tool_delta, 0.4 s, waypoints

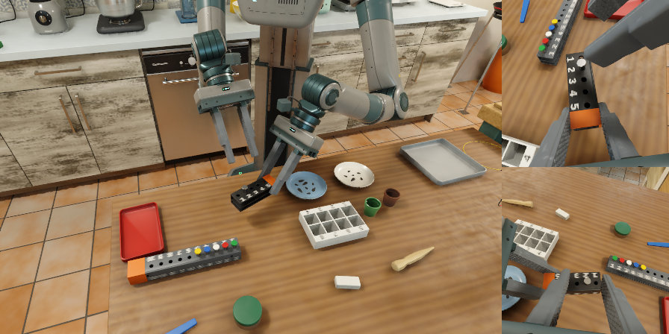R -17 434 563, 30 74 -60, -89 -1 -45, 47. L 48 535 572, -45 82 -35, -61 0 79, 40. Camera 608, 0 64 77, 100 -1 0

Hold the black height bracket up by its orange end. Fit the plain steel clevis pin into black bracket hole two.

R504500463500500500500 L481516538510501485490
